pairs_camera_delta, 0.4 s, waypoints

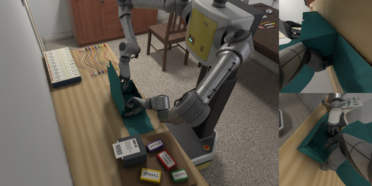R -116 -55 1270, -39 65 65, 25 76 -60, 59, tips 12 13 134, 26 89 135, 7 89 135, -10 43 71. L -82 117 1156, -79 61 4, 45 62 -64, 0, tips 17 -43 133, 26 -57 134, 6 -55 134, -11 -46 60. Base. Camera 911, 3 -72 -69

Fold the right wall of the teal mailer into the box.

R: position x=-2 y=+25 z=+24 rotation rx=-0.1 ry=+0.1 rz=+0.0 grip=+1 thumb thumb_x=+0 thumb_y=+0 thumb_z=+0 index index_x=+0 index_y=+0 index_z=+0 middle middle_x=+0 middle_y=+0 middle_z=+0 ring ring_x=+0 ring_y=+0 ring_z=+0 | L: position x=-1 y=+7 z=+4 rotation rx=-0.9 ry=-1.4 rz=+2.0 thumb thumb_x=+3 thumb_y=-25 thumb_z=-11 index index_x=-4 index_y=+12 index_z=-5 middle middle_x=+0 middle_y=+10 middle_z=-6 ring ring_x=+0 ring_y=+1 ring_z=+1 | base forward=+0 left=+0 turn_left=+0.0
